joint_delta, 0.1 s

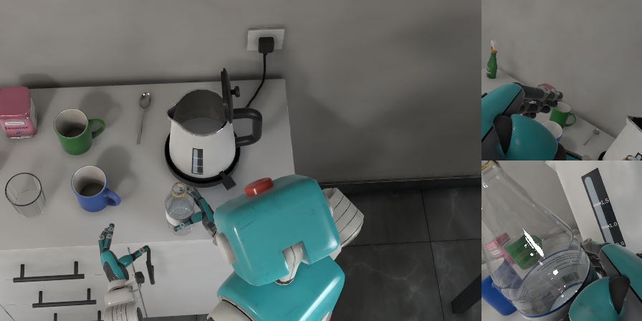R joints 20 19 -78 52 -81 -60 -131, 349 -92 98, 80 59 -14, 59 -81 -4, 63, tips 11 -19 76, 14 80 76, 2 80 77, -9 80 74, -19 77 61. L joints -6 43 -16 127 49 -20 64, 315 72 308, 23 -93 -28, -97 -20 -12, 63, tips 10 8 81, 14 -69 82, 3 -70 83, -8 -70 80, -19 -69 68. Torso joints 521. Camera -133 352 1745, 25 -34 -91, -75 -65 4

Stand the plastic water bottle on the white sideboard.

R493515501524502496492500t499501500i500500500m500500500r500500500l500500500
